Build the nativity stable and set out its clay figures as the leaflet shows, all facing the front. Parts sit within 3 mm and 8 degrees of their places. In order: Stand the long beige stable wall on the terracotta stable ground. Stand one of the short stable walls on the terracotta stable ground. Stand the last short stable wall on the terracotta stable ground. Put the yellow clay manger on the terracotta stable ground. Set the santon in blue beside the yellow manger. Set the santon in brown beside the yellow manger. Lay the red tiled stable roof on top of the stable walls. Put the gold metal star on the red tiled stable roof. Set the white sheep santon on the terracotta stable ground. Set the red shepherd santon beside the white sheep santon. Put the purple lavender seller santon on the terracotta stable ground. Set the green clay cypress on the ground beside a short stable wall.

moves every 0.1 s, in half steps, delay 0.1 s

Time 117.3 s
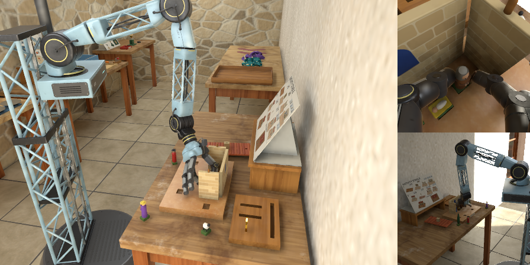C527 R509682497541568439418497442022t500477676i530600673m500522678r470600674e479522557

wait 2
Rt500503499m500495498
Rt500501500m500499500
Rt500499500m500501500
hold
Rt500499500m500501500
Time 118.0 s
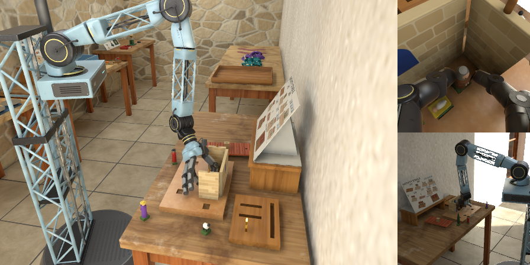C527 R509683497541568439418497442024t500476676i530600673m500524678r470600674e479522557

Rt500499500
Rt500498500m500502500
hold
Ri500502499r500502499
Rt500499500i500512493r500513493
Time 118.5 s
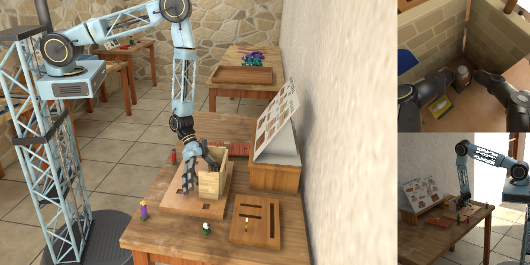C527 R509682497541568439418497442029t500474676i530600673m500526678r470600674e479522557

Rt500499500i500518489r500516490
Ri500518488r500516489
Ri500513490r500513490
Ri500508494r500510492
R499498502i500505496
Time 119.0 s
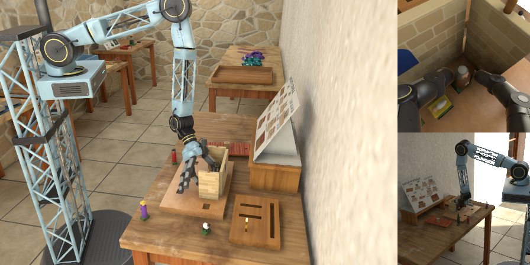C527 R509682497541568439418497442030t500473676i530622659m500526678r470621660e479522557

R495492507
R492486516r500502499
R488476527i500502498
R483464541
R479448550
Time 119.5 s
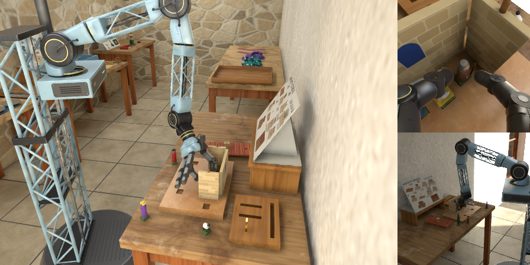C527 R507678502541568439418497442030t500473676i530622659m500526678r470625657e478519560

R475434555499502502500
R479420550501508503500
R487410542505514504500t500498500m500502500
R497404531506518507500t500494500m500505500
R510410529506520507500t500492500m500507500
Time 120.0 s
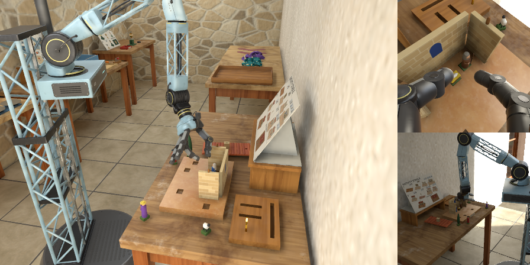C527 R502658514536570438415497448031t500472676i530623659m500527678r470624657e469498570

R524436550509520505500m500506500e454438528
R535460566509520505500e472462494
R542480577509520505500e492484469
R545490585509522505500e504500478
R547498592511524506500
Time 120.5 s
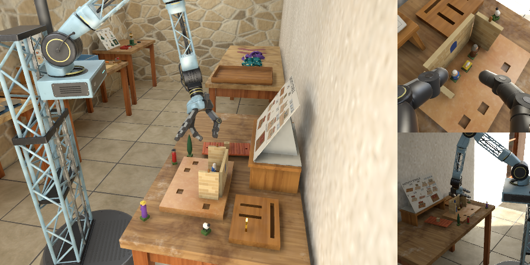C527 R509645531521576438407497464045t500465676i530623659m500533678r470624657e459483572

R549502597511524506500
R548502595511522504500
R548504590512522502500
R546512590512522502500
R546522590512522502500
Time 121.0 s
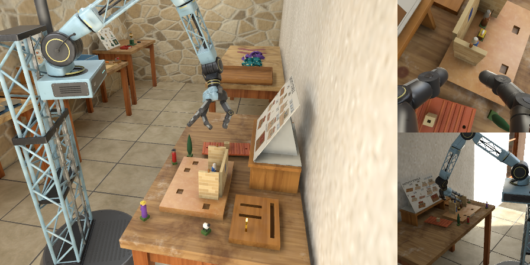C527 R522646559504583444401495487045t500465676i530623659m500533678r470624657e464491572

R543538584510520502500
R540552577510520502500
R534566568511520500500
R532576559511518500500
R524576545509514499500
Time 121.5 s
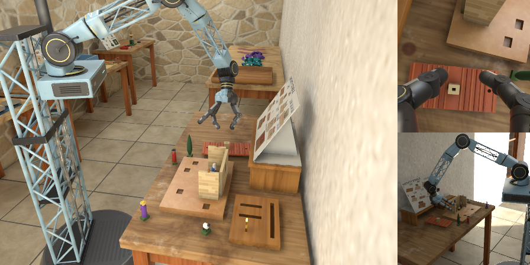C527 R532659578493587451400494504045t500465676i530623659m500533678r470624657e472507575

R517568534507510498500
R509554522
R505542510
R503524503501500498500
R500508500
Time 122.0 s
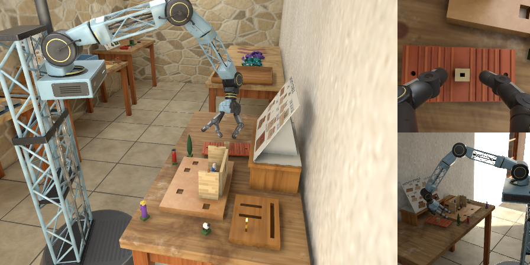C527 R535674585490589455401494511045t500465676i530623659m500533678r470624657e479525578

hold
hold
R499512497
R500524496501500498500
R499534497
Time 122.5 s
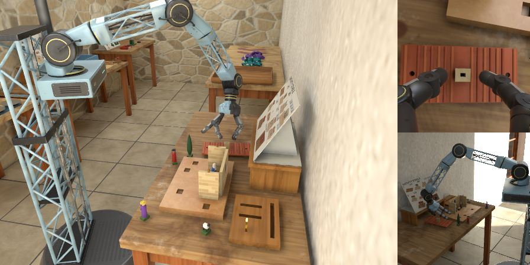C527 R535677584491589455401495511045t500465676i530623659m500533678r470624657e479526578

R500538500
R498538499
R500530500
R500520500
R498512499e499506508
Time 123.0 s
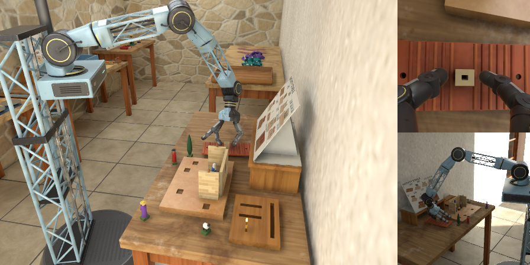C527 R535685584491589455401495511045t500465676i530623659m500533678r470624657e480532579

R500506500
hold
hold
Rt500502500i500502498m500498500
Rt500506500m500494500
Rt500509500m500491500
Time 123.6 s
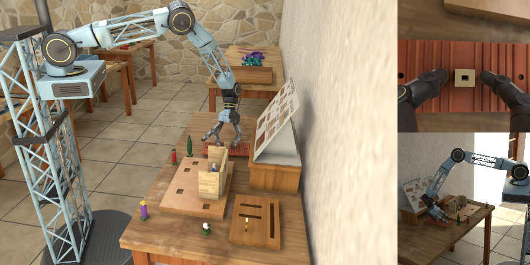C527 R535686584491589455401495511042t500466676i530622659m500532678r470624657e480533580

Rt500511500m500489500
Rt500503499i500502498m500496499
Rt500510497i500499500m500485495r500497503
Rt500517493i500497503m500473488r500494505
Rt500523491i500494505m500465484r500493506
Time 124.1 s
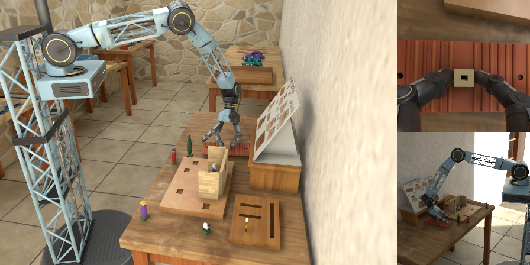C527 R535686584491589455401495510024t500475675i530620662m500522677r470623658e480533580

Ri500494505m500468485r500492506
Rt500523491i500493505m500468485r500492506
Ri500493505r500492506
Rt500522491r500492505
Ri500494504r500492505
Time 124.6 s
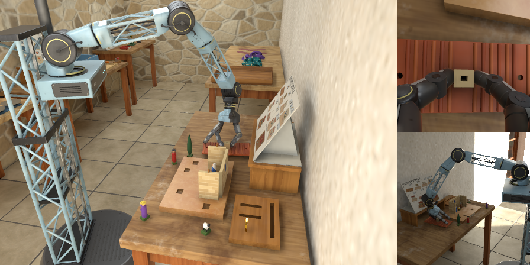C527 R535686584491589455401495510021t500476675i530611668m500521677r470612667e480533580

R500496500r500492505
R496480500r500492505
R489458502
R478440502
R470428502
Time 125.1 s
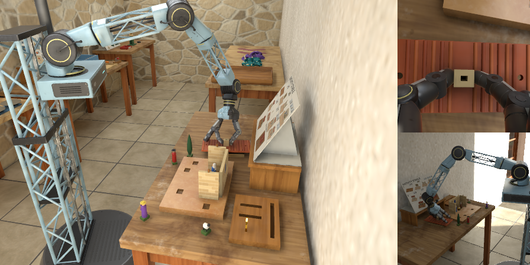C527 R533680585491589455401495510021t500476675i530606672m500521677r470601674e479529580

R473412492502498501500
R483400483504494500500
R489394477508490501500
R492396476512488502500e461404451
R493396474512486502500e456408447
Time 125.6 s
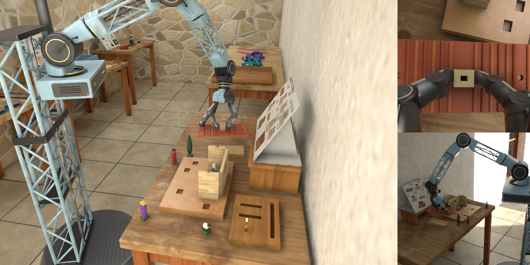C527 R528656581495591459400496504021t500476675i530606672m500521677r470600675e472505573

R494394476512484502500
R495394475514482503500
R495396475514482503500
R493396474514482503500
R495396475514482503500
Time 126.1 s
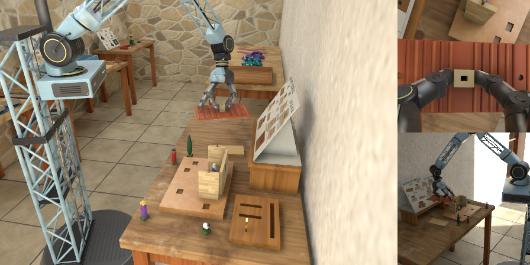C527 R526625574500596471401495485021t500476675i530606672m500521677r470600675e455477554

R493396474511480504500
R489398472511480506500
R472406472511480504500
R452416469511480504500
R427438467509478505500
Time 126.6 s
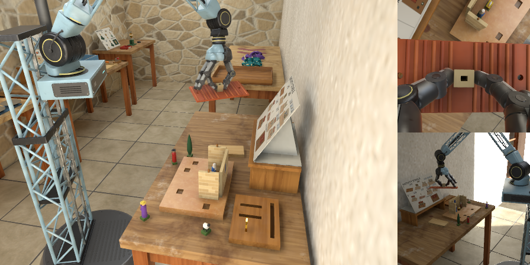C527 R519599567502598481406495466021t500476675i530606672m500521677r470600675e435461541

R411462469507478505500
R403484473507480505500e419452487
R399494473505480504500
R396498474503478503500
R397500472503478503500
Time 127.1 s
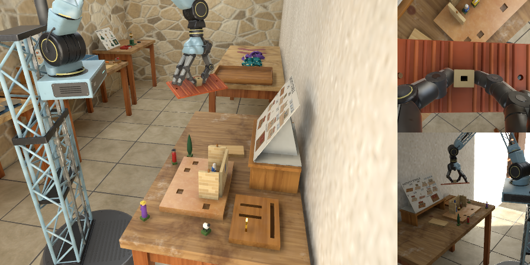C527 R493594559503599486416495447021t500476675i530606672m500521677r470600675e412447537

R398500471501478503500
R410500467499478502500
R458498452497478501500
R515498437498478499500
R563502438496478499500
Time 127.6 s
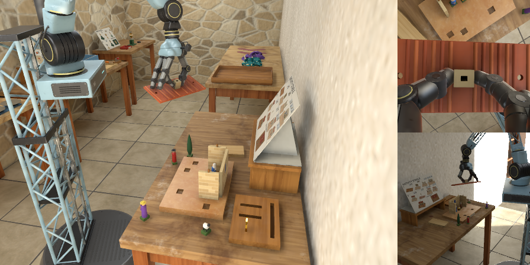C527 R477594550506599486427495431021t500476675i530606672m500521677r470600675e397441539

R587502449494480498500
R594500458493480495500
R594500458495480492500
R592510453493480489500
R585526450493480489500
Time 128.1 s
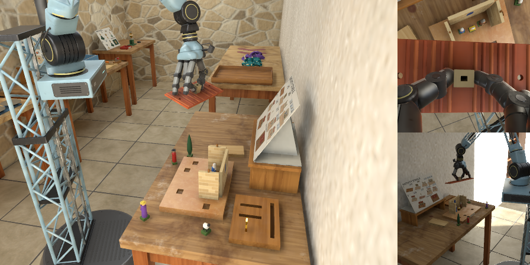C527 R500595536513598484442494419021t500476675i530606672m500521677r470600675e408447528

R566550450493480489500
R545570448492480486500
R517586449493480485500
R499588457495482485500
R491572471496486488500
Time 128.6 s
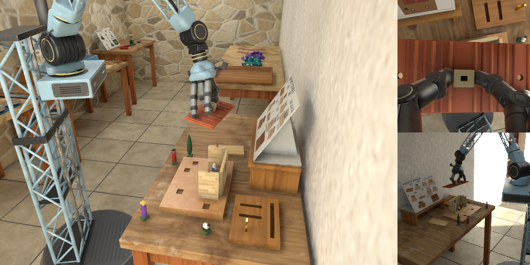C527 R512612522526595482458494409021t500476675i530606672m500521677r470600675e421457520

R492550482496490492500
R495538485496494492500
R495538483496494492500
R495538483498494495500
R495538483498494495500
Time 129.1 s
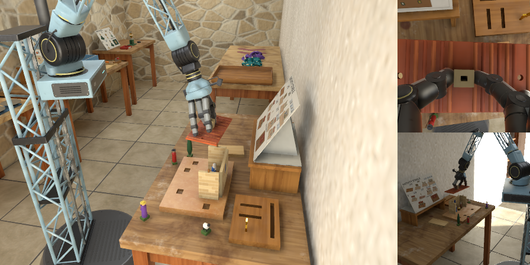C527 R511626516535592482467494406021t500476675i530606672m500521677r470600675e431462524

R498538482498494495500
R499540480498492495500
R501540481498492493500
R506542479498494493500
R515550476498492493500
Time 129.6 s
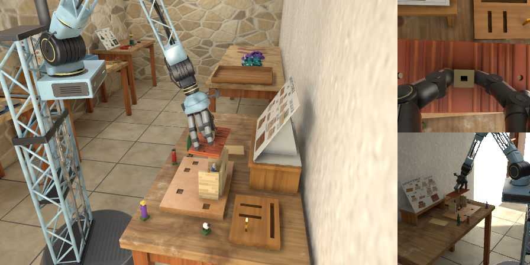C527 R511638511540590483473494404021t500476675i530606672m500521677r470600675e434472509

R520554480500492494500
R513548488
R504530495
R499512502
hold
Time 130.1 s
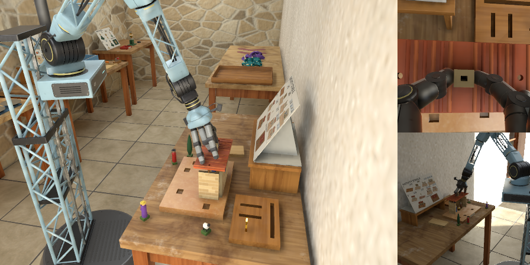C527 R514648508543589485476495403021t500476675i530606672m500521677r470600675e438483498

hold
hold
R497500501
R495502502
R492502504501498498500
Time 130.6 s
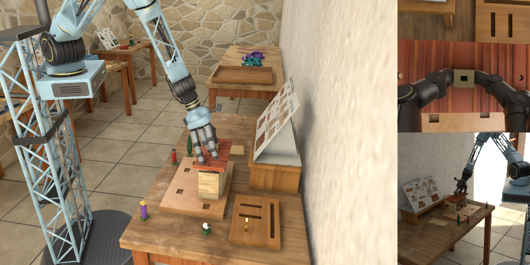C527 R514648508543589484476495403021t500476675i530606672m500521677r470600675e438484497

R492502504
R495502502
R497506501
R500508500
R500510500
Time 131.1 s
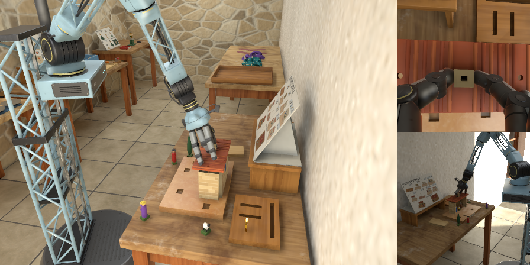C527 R513650509544589485477495403021t500476675i530606672m500521677r470600675e437485495

R500508500
R500508500
R498506499
hold
hold
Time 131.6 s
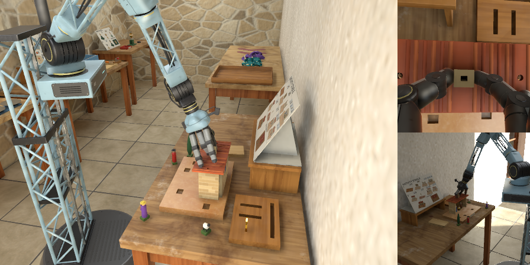C527 R513652508544589485477495403021t500476675i530606672m500521677r470600675e438487493

hold
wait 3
R499500502
R499502502e500506494
R499506502e503510493
R498510499e504510495
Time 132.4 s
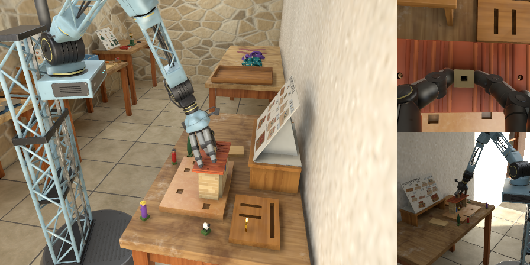C527 R513652509544589485477495403021t500476675i530606672m500521677r470600675e438488493

R500510500e504512495
R500508500e504512495
R500508500e504510495
R500498500
hold
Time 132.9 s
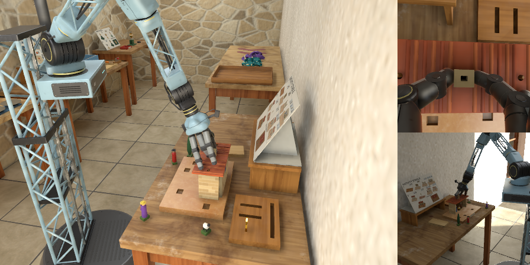C527 R513654509544589485477495403021t500476675i530606672m500521677r470600675e439490491

R500500500
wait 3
R499496502
R499494502
R502494501
hold
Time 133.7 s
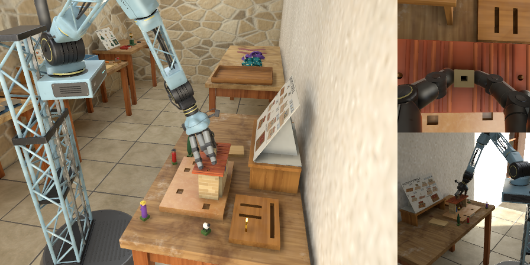C527 R513654509544589485477495403021t500476675i530606672m500521677r470600675e439489492

hold
hold
R500500500
R500504500
R500506500
R500508500
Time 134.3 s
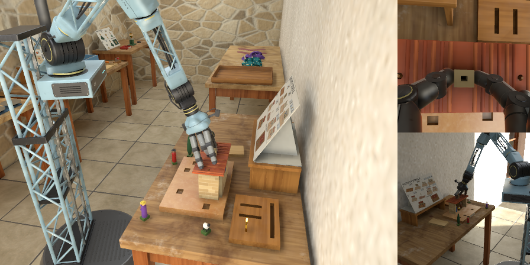C527 R513654509544589485477495403021t500476675i530606672m500521677r470600675e439490492

R500498500
hold
R500500500
hold
hold
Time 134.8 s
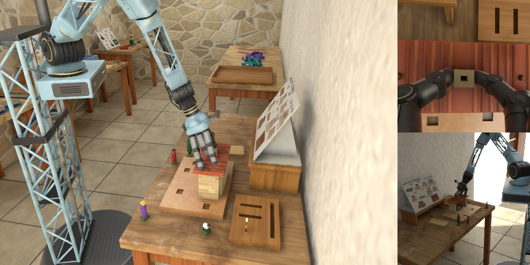C527 R513654509544589485477495403022t500476675i530606672m500521677r470600675e439490492

hold
Rt500518493m500474489
Rt500507498m500490497
Rt500499500m500500501
Rm500501500
Rt500499500
Rm500500499
Rt500498499m500502499
Rt500496500m500503500
Rm500503500
Ri500504497m500503500r500506497
Ri500511492r500514491
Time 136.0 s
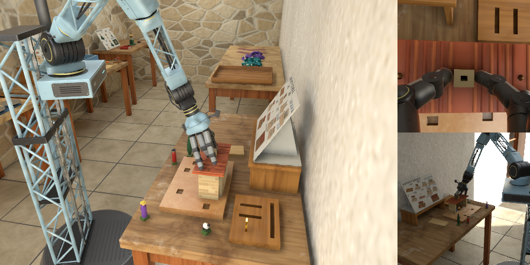C527 R513654509544589485477495403031t500471675i530605672m500526677r470600675e439490492

R500500500i500515489m500502501r500514491
Rt500499501m500502501r500511492
Ri500509492r500511491
R500498500t500499501i500506495r500510491
R500492500t500499500r500509493
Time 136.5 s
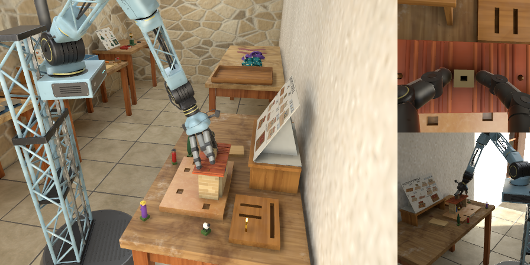C527 R513654509544589485477495403036t500469676i530622659m500528678r470619661e439490492

R501482498
R502468494
R506454485499498502500t500502500m500499500
R515450461500484506500t500505500m500495500
R523454438500468511500
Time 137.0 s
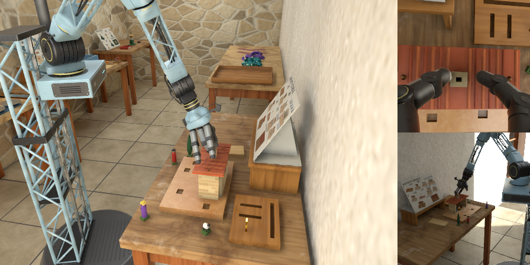C527 R514645504543589487482494402034t500470676i530625657m500527678r470625657e435480498

R529466428501460513500t500505500m500495500
R532478426500458513500t500505499m500493498r500499501
R534486425498456512500t500501500m500499500r500500499
R536492415496450516500t500504499m500493498r500499500e543526527
R537496407496444518500t500500501m500502501r500501499
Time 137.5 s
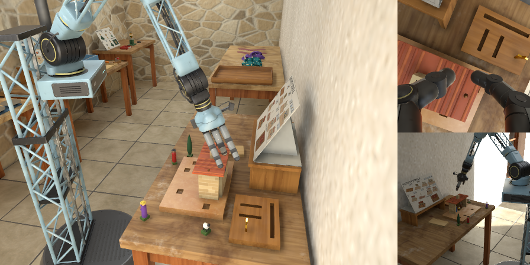C527 R523639484534594503524494403022t500475675i530624657m500521677r470623658e442478511

R539500406493442519500
R537506407489442517500
R537514411488442515500
R536528415487444512500
R533544418485444512500
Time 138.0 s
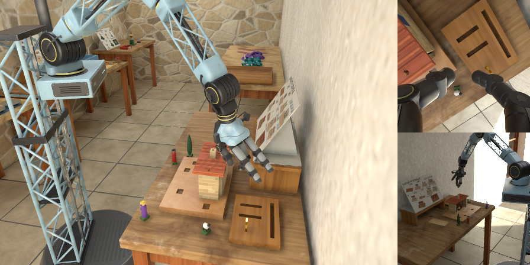C527 R532641462517598508569494428024t500475676i530624657m500522678r470625656e451492506

R532560426486444510500
R528572436485446507500
R524578447485450505500
R517574459487460501500
R512564473489474500500
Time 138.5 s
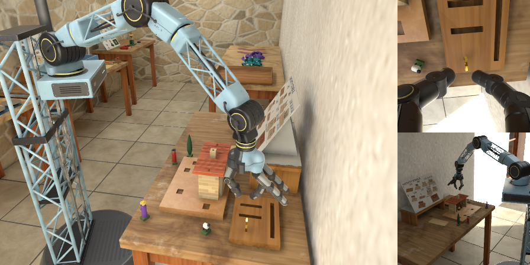C527 R539661442505600501596495474024t500475676i530624657m500522678r470625657e461522496

R507550486494488500500
R504536495
R501518498
hold
hold
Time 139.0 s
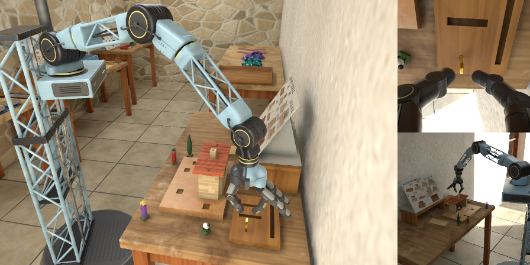C527 R540669440505600499598495479024t500475676i530624657m500522678r470625657e462530495

hold
hold
R498512499501498498500
R498526499
R498542499500498500500
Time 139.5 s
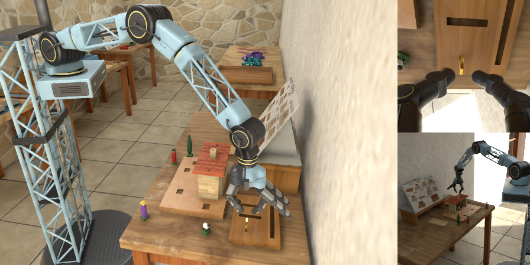C527 R540671440506600499598494480024t500475676i530624657m500522678r470625657e462530494

R500546500
R498544499500498500500
R500532500
R499524502
R502514501
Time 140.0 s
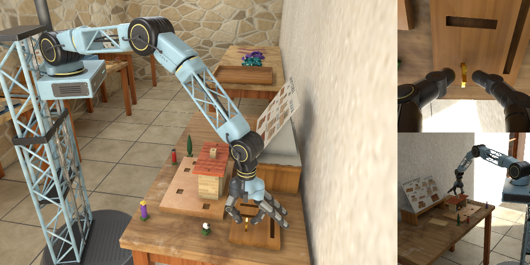C527 R540681440506600499598494481024t500475676i530624657m500522678r470625657e463539493

R500508500
hold
hold
Rt500503499m500499500
Rt500506499m500495500
Rt500506500
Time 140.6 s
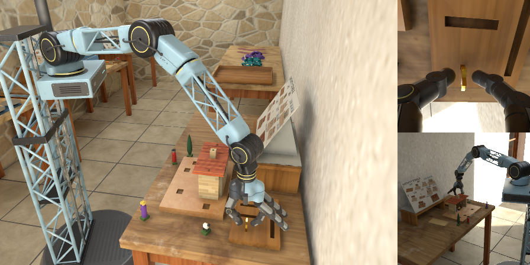C527 R540683440506600499598494481023t500476676i530624657m500522678r470625657e463540493

Rt500505500m500495500
Rt500504500m500495500
Rt500505500m500495500
Rt500505500m500495500
Rt500505500m500495500
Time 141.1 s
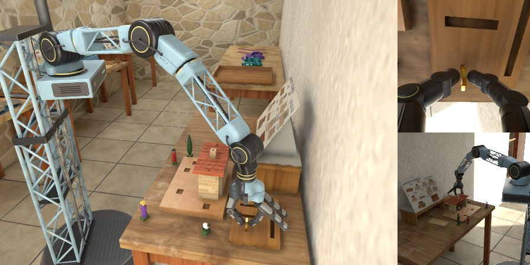C527 R540683440506600499598494481008t500483676i530624657m500514678r470625657e463540493

Rt500505500m500495500
Rt500501499m500499499
Rt500504498i500499501m500493497r500497503
Rt500507496i500495504m500488494r500493506
Rt500509496i500491508m500485493r500493506
